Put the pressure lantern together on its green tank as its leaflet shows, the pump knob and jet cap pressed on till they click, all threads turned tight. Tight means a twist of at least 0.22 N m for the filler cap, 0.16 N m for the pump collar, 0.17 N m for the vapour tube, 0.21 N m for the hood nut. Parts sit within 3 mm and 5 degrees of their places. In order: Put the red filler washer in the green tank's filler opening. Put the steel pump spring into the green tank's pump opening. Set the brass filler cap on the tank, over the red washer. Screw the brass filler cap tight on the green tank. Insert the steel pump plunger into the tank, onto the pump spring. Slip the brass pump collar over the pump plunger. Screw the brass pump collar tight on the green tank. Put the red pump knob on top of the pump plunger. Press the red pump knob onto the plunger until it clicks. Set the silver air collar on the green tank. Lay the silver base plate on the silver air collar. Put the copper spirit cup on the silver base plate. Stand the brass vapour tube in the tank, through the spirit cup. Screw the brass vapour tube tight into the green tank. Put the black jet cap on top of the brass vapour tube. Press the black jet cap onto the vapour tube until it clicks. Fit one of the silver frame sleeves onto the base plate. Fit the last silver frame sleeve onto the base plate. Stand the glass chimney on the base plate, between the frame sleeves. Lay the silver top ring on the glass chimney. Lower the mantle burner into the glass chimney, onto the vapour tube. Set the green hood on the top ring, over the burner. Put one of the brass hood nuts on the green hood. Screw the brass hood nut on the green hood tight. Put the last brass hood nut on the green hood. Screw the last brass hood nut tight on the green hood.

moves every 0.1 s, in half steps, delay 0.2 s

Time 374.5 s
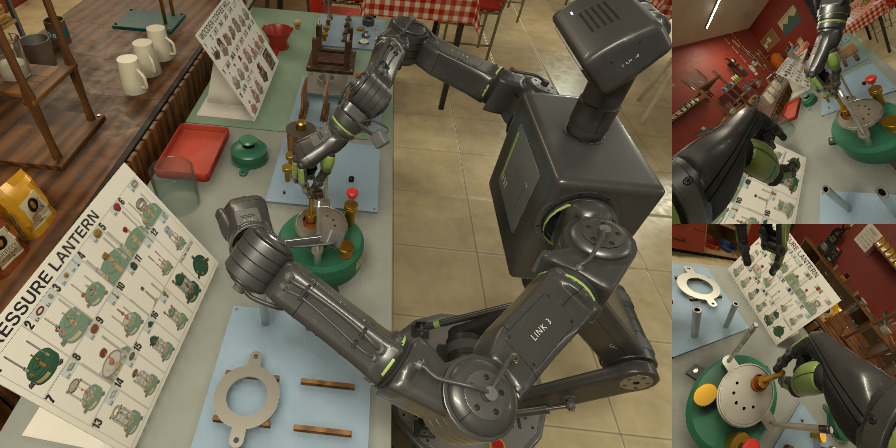C545 R492653428495600498406495466000t508541624i524552625m506545570r490542562l478541556e542608511 L471640381488592537529539413024t515480624i515426625m507456574r490460566l479461560e543628308

Rt510507497i497493496
Rt510508497i496492496
Rt510509497
Rt510510497
hold
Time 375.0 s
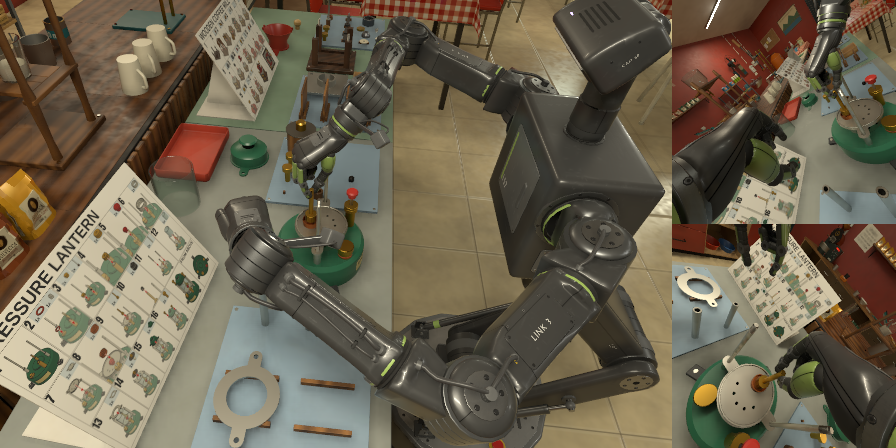C545 R492653427495600498406495465000t509539623i520554625m506545570r490542562l478541556e542608511 L471640381488592537529539413024t515480624i515426625m507456574r490460566l479461560e544628308

Rt506499500i498501500
Rt506496500i498504500
Rt505495500i498505500
Rt500497500i501503500
Rt494499500i506501500
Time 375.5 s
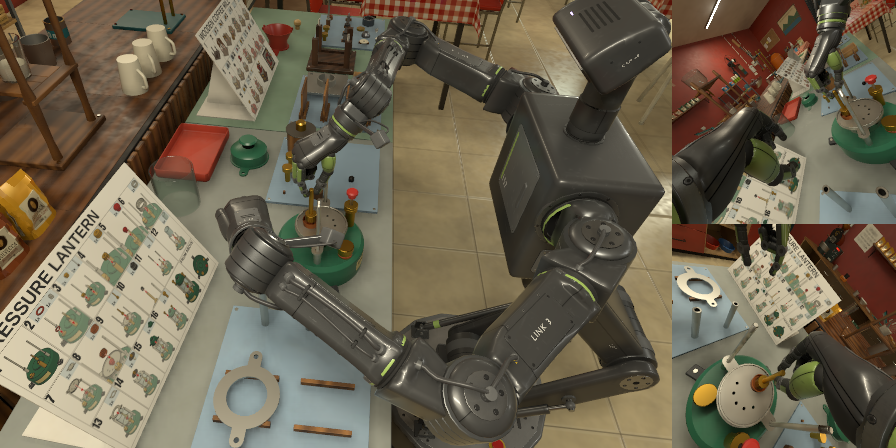C545 R492653428495600498406495465001t515535624i516558626m506545570r490542562l478541556e542608511 L471639381488592537529539413024t515480624i515426625m507456574r490460566l479461560e543628308

Rt489503500i509497500
Rt489505500i509495500
Rt495506499i505494499
Rt502508499i499492498
Rt508510498i495490497
